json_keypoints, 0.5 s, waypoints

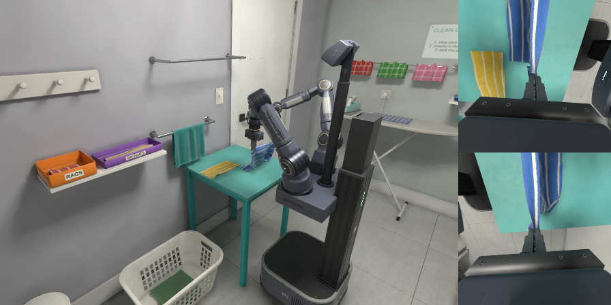R 433 -184 172, 0 0 -100, 100 0 0, 2. L 434 41 172, 0 0 -100, -100 0 0, 2. Base. Camera -467 1231 796, 62 -67 -40, -73 -68 1
{"right": {"points": [433.2, -184.2, 292.3, 422.5, -184.1, 172.3, 444.2, -184.0, 172.3]}, "left": {"points": [434.3, 41.0, 292.1, 423.3, 41.3, 172.1, 444.9, 41.2, 172.1]}, "base": [0.0, 0.0, 0.000]}

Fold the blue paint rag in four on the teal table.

{"right": {"points": [388.9, -185.9, 257.4, 377.4, -185.7, 137.4, 400.2, -185.7, 137.4]}, "left": {"points": [389.8, 39.3, 256.6, 378.4, 39.5, 136.6, 400.8, 39.5, 136.6]}, "base": [-0.1, 0.1, 0.000]}
